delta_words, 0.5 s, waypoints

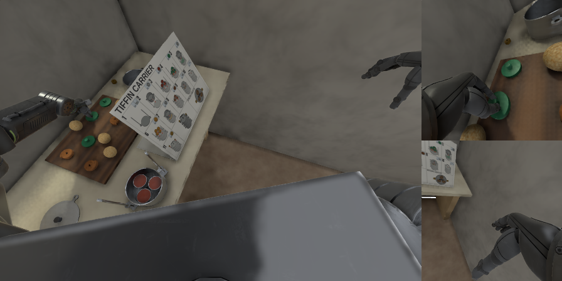R 412 277 283, 0 100 0, -17 0 98, 81, tips 13 -11 103, 18 89 104, 3 90 105, -11 90 102, -24 88 86. L -554 578 432, 0 100 0, 51 0 -86, 1, tips 13 -30 104, 13 -50 105, 5 -37 56, -8 -34 51, -18 -33 46. Base. Camera 614, 0 89 46, 100 0 0

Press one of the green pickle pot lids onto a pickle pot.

L right 23 up 20 near 8 cw 3 close 1t501488496i502511496m500499496r500499497l500498497 B500500500
